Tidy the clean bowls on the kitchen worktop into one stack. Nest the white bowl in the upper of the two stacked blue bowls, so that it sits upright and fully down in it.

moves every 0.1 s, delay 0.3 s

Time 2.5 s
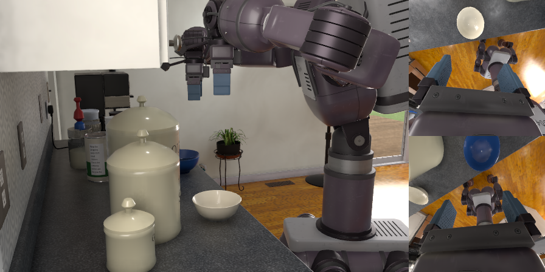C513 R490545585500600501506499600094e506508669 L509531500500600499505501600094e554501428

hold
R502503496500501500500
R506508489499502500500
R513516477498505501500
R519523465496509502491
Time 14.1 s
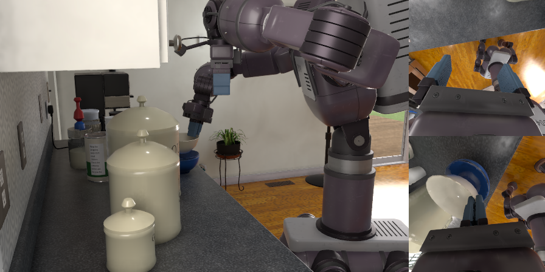C513 R487582601475594477571534561002e522525694 L509531500500600499505501600094e554501428

R500508500498500501500
R500514500498500501500
R500517500498500501500e502508500
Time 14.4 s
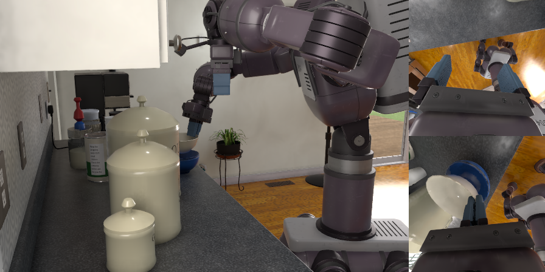C513 R487582602475594477571534561002e523525695 L509531500500600499505501600094e554501428

R500517499498500501500
R501515500
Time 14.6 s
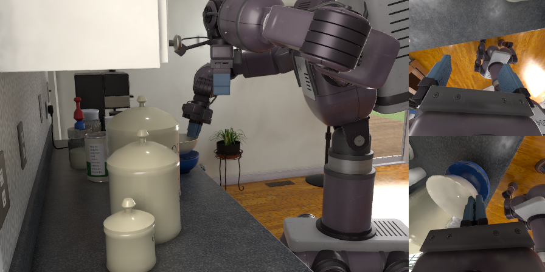C513 R487583602474594476571535561002e523526695 L509531500500600499505501600094e554501428

R501511500
R500509500
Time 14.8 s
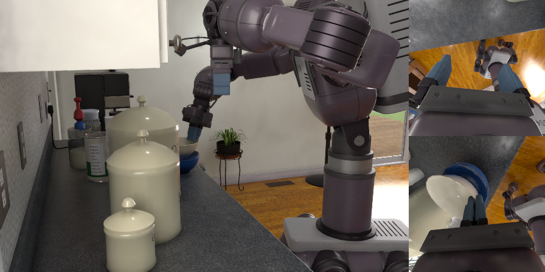C513 R487587602474593475571536561002e523528695 L509531500500600499505501600094e554501428

R499505500
R500503500
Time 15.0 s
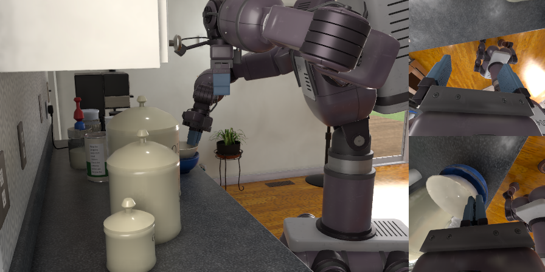C513 R487590601474593474571536560002e524530695 L509531500500600499505501600094e554501428

hold
hold
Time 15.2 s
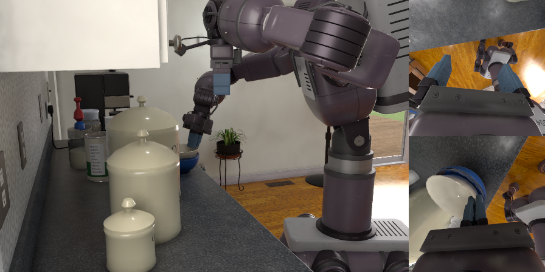C513 R487593601474593474571536561002e524531694 L509531500500600499505501600094e554501428

R500499500
hold
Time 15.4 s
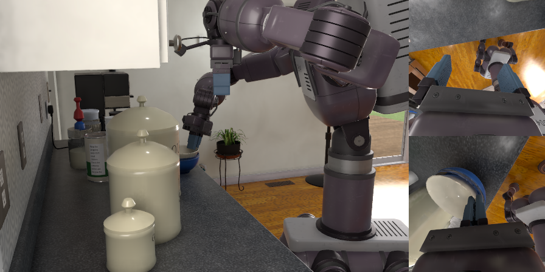C513 R487594602474593475571536561002e524532694 L509531500500600499505501600094e554501428

hold
R500499500500500500516
hold
R500499499
hold
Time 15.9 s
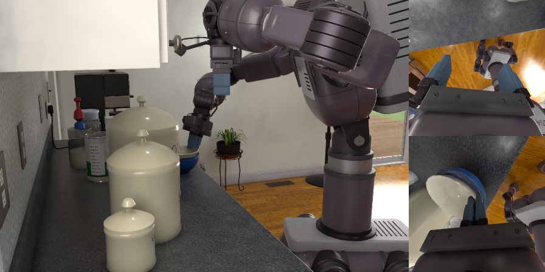C513 R487594602474593474571536561002e524532694 L509531500500600499505501600094e554501428

hold
hold
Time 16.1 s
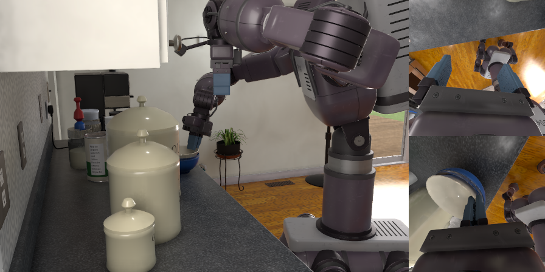C513 R487594602475593475571535561002e524532694 L509531500500600499505501600094e554501428

R501498501500500500525
R502493503
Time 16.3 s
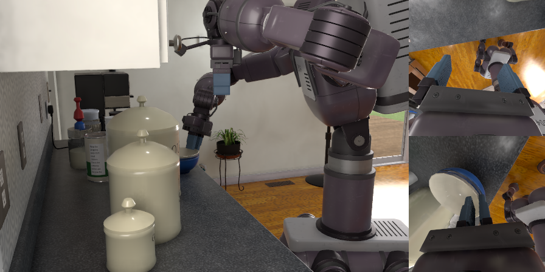C513 R487594601474593475571536561018e524532694 L509531500500600499505501600094e554501428

R504482504500500500535
R506471506
